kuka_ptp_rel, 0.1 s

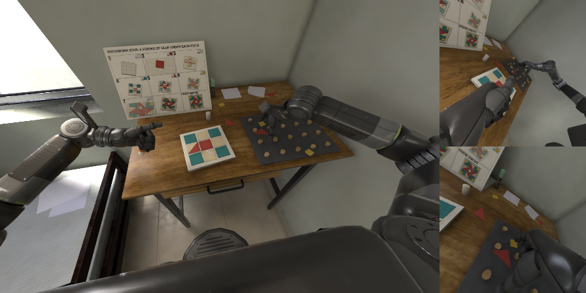R joints 59 65 -61 118 51 -72 57, 467 -285 1033, 0 5 -100, 100 -8 0, 69, tips 15 -10 124, 15 105 124, 6 43 74, -10 40 65, -21 39 59. L joints 45 54 -49 95 138 -69 14, 371 133 1109, -70 -69 -17, -71 67 20, 0, tips 54 -100 78, 23 -47 56, 6 -37 54, -12 -35 50, -28 -38 62. Torso joints 388. Base. Head -10 52. Camera 65 -13 1473, 60 -11 -79, -17 -98 0

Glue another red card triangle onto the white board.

R: PTP_REL {A1 0.15, A2 -1.24, A3 -0.10, A4 -0.97, A5 -1.18, A6 -1.30, A7 1.72}
R: GRIP(53.5)
R: SET_thumb({thumb_x -0.1, thumb_y 2.5, thumb_z 0.4})
R: SET_index({index_x 0.0, index_y -1.9, index_z 0.3})
